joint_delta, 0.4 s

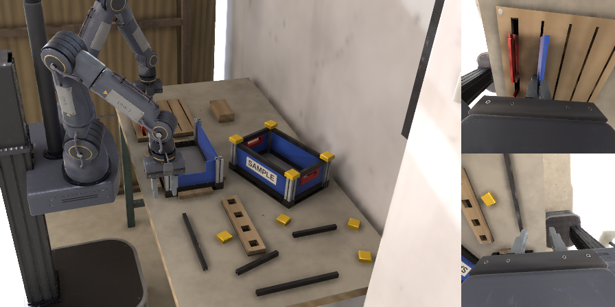R joints 18 -5 -20 119 -21 54 63, 260 -423 147, 0 0 -100, -100 0 0, 45. L joints -24 33 -52 121 13 30 57, 358 315 33, 0 0 -100, 100 -1 0, 3. Torso joints 503. Base. Camera 6 -1636 1086, 29 79 -54, 95 -32 4

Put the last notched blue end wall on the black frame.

R500499500500500500500500 L444468460499469536519497 B500500500
